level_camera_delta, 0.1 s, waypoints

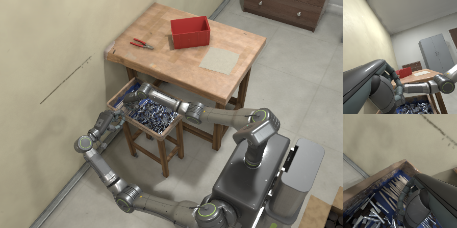R -347 1601 1251, 0 100 0, -91 0 41, 0, tips 21 46 128, 22 63 129, 8 53 77, -11 49 70, -26 48 63. L -314 1283 944, 60 65 47, -18 68 -71, 0, tips 20 -48 128, 23 -63 131, 8 -53 75, -12 -51 67, -26 -50 61. Camera 1601, -5 80 60, 100 6 0

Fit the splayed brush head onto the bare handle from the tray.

R501493501500501500500t500503499i500498499m500500500r499501498l500501499 L500501501500500500500t506479485i503517488m500500500r500500501l501500500
